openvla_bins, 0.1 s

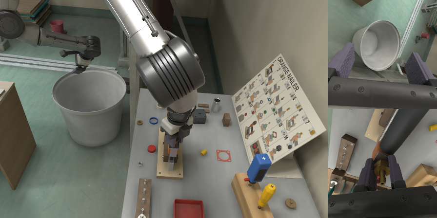R 37 105 935, -8 74 67, 79 -37 49, 25. L -426 -229 1319, -65 26 71, -13 -96 23, 94. Base. Camera 891, 8 -74 -67

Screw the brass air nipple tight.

128 128 128 128 128 129 94 128 128 128 128 128 128 255 128 128 128
